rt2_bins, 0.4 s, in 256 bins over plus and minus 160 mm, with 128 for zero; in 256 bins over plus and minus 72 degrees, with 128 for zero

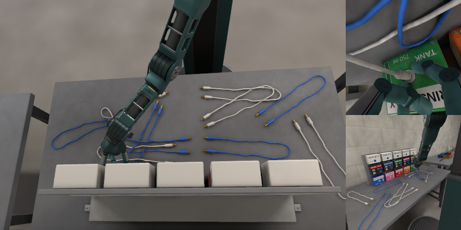R 554 -406 814, 68 -24 -69, 71 47 53, 34, tips 0 29 106, 21 12 153, -20 12 150. Base. Camera 685 -52 1799, -33 -10 -94, 2 99 -11

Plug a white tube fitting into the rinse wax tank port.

0 120 128 126 128 126 108 187 128 128 128 128 128 128 131 126 129 128 128 128
